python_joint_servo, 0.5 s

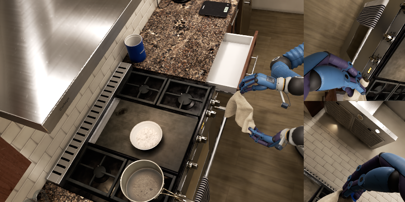R joints 62 12 -42 98 143 98 -124, 881 -132 1201, 65 -44 -62, 44 -44 78, 0, tips 14 32 145, 21 40 142, 6 45 143, -10 39 136. L joints 111 33 -116 84 128 -32 148, 930 33 1116, 47 -88 -9, -1 -11 99, 0, tips 14 -37 143, 24 -47 143, 7 -48 142, -10 -41 138. Torso joints 366. Camera 1418 565 2310, -9 -61 -79, -92 36 -17
right.servo_j([1.079, 0.209, -0.740, 1.718, 2.496, 1.719, -2.165])
right.gripper.move(0.000)
right.move_thumb(0.014, 0.032, 0.145)
right.move_index(0.021, 0.040, 0.142)
right.move_middle(0.006, 0.045, 0.143)
right.move_ring(-0.010, 0.039, 0.136)
left.servo_j([1.935, 0.580, -2.023, 1.458, 2.231, -0.554, 2.578])
left.gripper.move(0.000)
left.move_thumb(0.014, -0.037, 0.143)
left.move_index(0.024, -0.047, 0.143)
left.move_middle(0.007, -0.048, 0.142)
left.move_ring(-0.010, -0.041, 0.138)
torso.move(0.366)

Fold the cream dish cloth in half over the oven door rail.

right.move_thumb(0.015, 0.042, 0.144)
right.move_index(0.022, 0.043, 0.140)
right.move_middle(0.006, 0.046, 0.141)
right.move_ring(-0.011, 0.048, 0.137)
left.servo_j([1.941, 0.580, -2.019, 1.457, 2.231, -0.563, 2.583])
left.move_thumb(0.016, -0.056, 0.140)
left.move_index(0.021, -0.037, 0.138)
left.move_middle(0.006, -0.041, 0.139)
